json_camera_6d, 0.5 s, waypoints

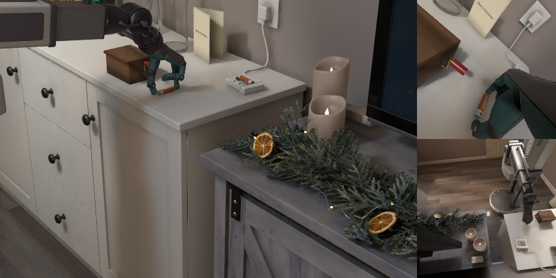R -113 -137 1838, -6 91 40, 78 -21 59, 34, tips 15 11 122, 15 84 123, 6 36 86, -9 31 78, -18 32 70. Camera 698, 1 -90 -44
{"arm": {"position": [-0.113, -0.137, 1.838], "rotation": [-0.626, -0.345, 0.699, 0.778, -0.211, 0.592], "gripper": 0.034, "thumb": [0.015, 0.011, 0.122], "index": [0.015, 0.084, 0.123], "middle": [0.006, 0.036, 0.086], "ring": [-0.009, 0.031, 0.078], "little": [-0.018, 0.032, 0.070]}}

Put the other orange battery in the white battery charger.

{"arm": {"position": [-0.113, -0.137, 1.838], "rotation": [-0.626, -0.345, 0.699, 0.778, -0.211, 0.592], "gripper": 0.025, "thumb": [0.015, 0.016, 0.122], "index": [0.015, 0.073, 0.123], "middle": [0.006, 0.036, 0.085], "ring": [-0.009, 0.031, 0.078], "little": [-0.018, 0.032, 0.070]}}
